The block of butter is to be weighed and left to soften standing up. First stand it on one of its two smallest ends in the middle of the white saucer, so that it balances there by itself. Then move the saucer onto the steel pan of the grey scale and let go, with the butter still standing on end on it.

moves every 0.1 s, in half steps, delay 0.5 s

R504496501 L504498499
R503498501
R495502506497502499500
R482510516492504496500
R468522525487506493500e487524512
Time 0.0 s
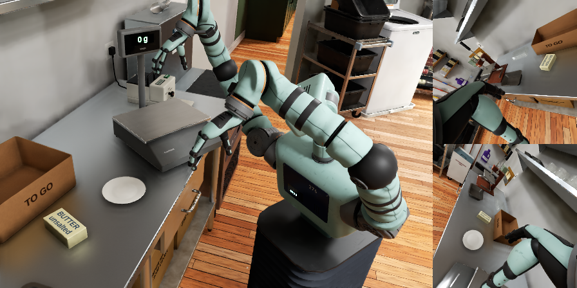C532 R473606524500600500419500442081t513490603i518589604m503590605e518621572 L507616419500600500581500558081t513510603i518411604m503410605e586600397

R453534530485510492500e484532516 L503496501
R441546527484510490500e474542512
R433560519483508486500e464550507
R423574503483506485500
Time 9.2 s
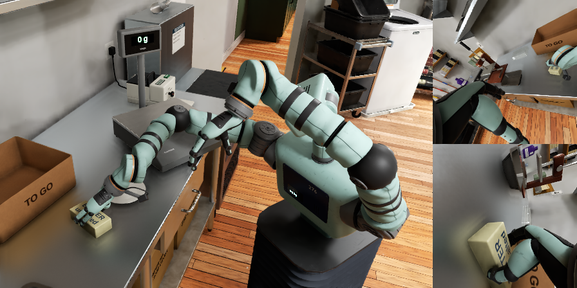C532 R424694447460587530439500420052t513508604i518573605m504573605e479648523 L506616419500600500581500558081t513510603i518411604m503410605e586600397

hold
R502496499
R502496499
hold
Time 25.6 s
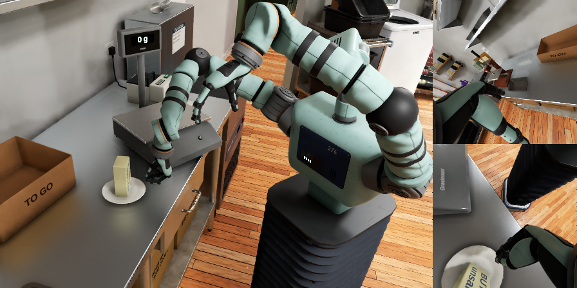C532 R460683484430571511570571490000t512533605i517541605m503541605e493604541 L507587420500600500581500558081t513510603i518411604m503410605e590573405

Rt501504499e499484485 L504470499e498470501
Re500486487 L504476499500500500500e498476501
R504496499e499492490 L503480497e494484502
Re500496494 L503484497e494490502
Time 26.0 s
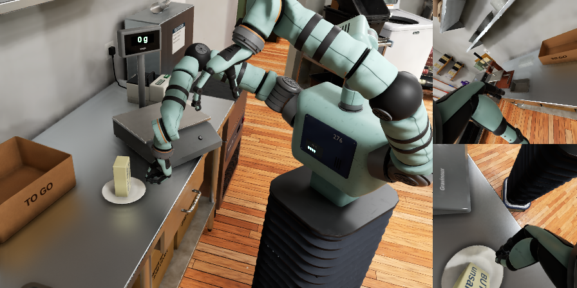C532 R460683484430571511570571490000t512533604i517540605m503540605e493599538 L507579419500600500581500558081t513510603i518411604m503410605e590566407

L502488499e494496502
Rt500503499 L503490501e494500502
L504494501
Ri500501500
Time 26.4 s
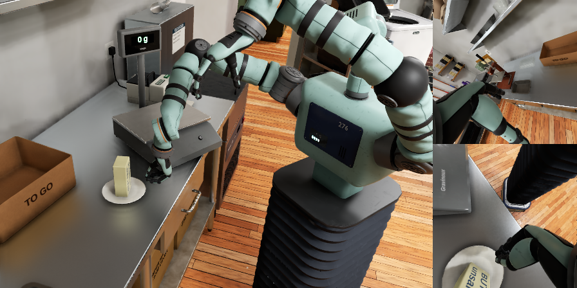C532 R461683484430571511570571490000t512533604i518540605m503540605e494595536 L507573419500600500581500558081t513510603i518411604m503410605e590558407

hold
L506494498
hold
R500496500
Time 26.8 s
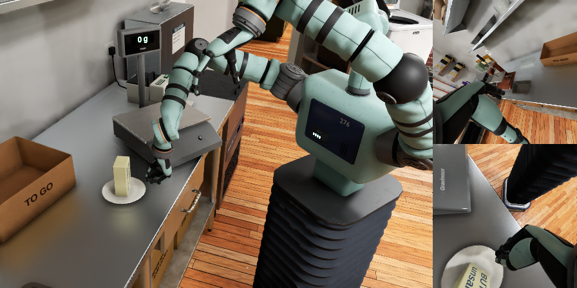C532 R460683484430571511570571490000t512533604i518540605m503540605e494594535 L506572419500600500581500558081t513510603i518411604m503410605e590558407

R496504499
R489514499
R479524501
R475530500
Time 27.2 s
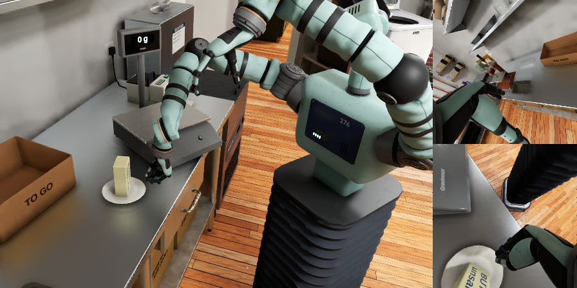C532 R461683484430571511570571490000t512533604i518540605m503540605e494594535 L506572419500600500581500558081t513510603i518411604m503410605e590558407

R477528501
R484522501
R492514501
R498508501
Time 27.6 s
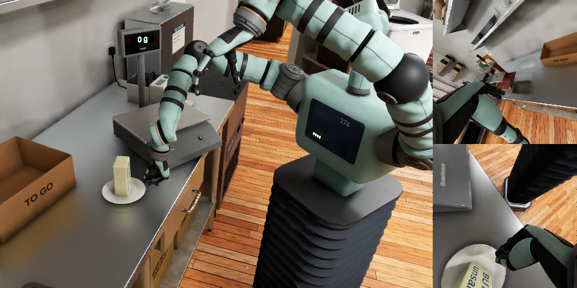C532 R458686484430571511570571490000t512533604i518540605m503540605e493596535 L507572419500600500581500558081t513510603i518411604m503410605e590558407

R502504499
hold
R504498501
hold
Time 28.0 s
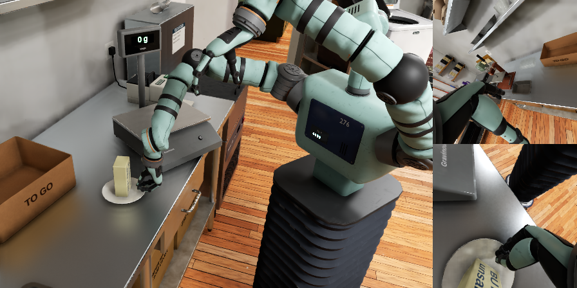C532 R453692484430571511570571490000t512533604i518540605m503540605e492602532 L506572419500600500581500558081t513510603i518411604m503410605e590558407

hold
R502498499
hold
R504498499
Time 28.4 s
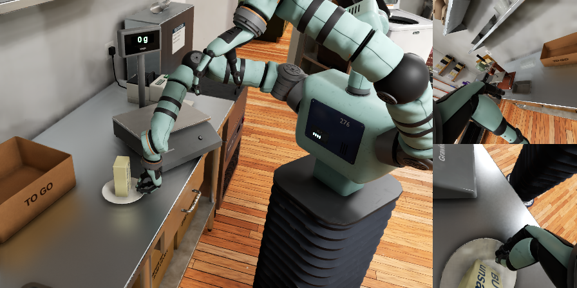C532 R453694484430571511570571490000t512533604i518540605m503540605e492604532 L507572419500600500581500558081t513510603i518411604m503410605e590558407

hold
hold
hold
hold
